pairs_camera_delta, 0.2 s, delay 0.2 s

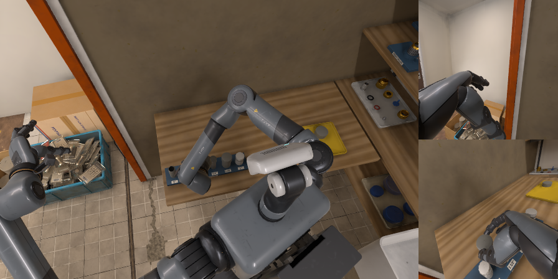R -75 85 1197, -55 -4 83, 71 -54 45, 18, tips 18 22 123, 26 69 124, 6 45 64, -14 42 57. L -452 -2 752, 14 -28 95, 81 58 5, 96, tips 17 13 122, 29 -106 123, 6 -107 125, -18 -107 121. Camera 1208, -2 -51 -86

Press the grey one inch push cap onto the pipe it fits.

R: position x=-32 y=+11 z=-2 rotation rx=-1.5 ry=-1.5 rz=-4.8 grip=-15 thumb thumb_x=+8 thumb_y=+42 thumb_z=-18 index index_x=-3 index_y=-39 index_z=-20 middle middle_x=+0 middle_y=+0 middle_z=+0 ring ring_x=+0 ring_y=-1 ring_z=+1 | L: position x=+0 y=+0 z=+0
